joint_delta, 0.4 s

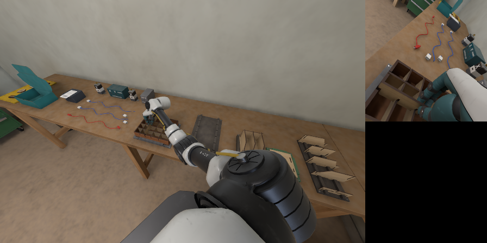R joints 38 11 65 30 -69 -33, 632 -271 85, 4 2 -100, 89 45 5, 0, tips 14 39 124, 24 52 126, 6 53 125, -10 43 56, -22 42 51. Torso joints 450. Base. Head -42 46. Camera 52 -57 704, 52 -46 -73, -66 -75 0

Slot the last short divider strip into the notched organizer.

R497497482501517491500t503516494i498491496m500495498r500500500l501499500 B500500500 E500500
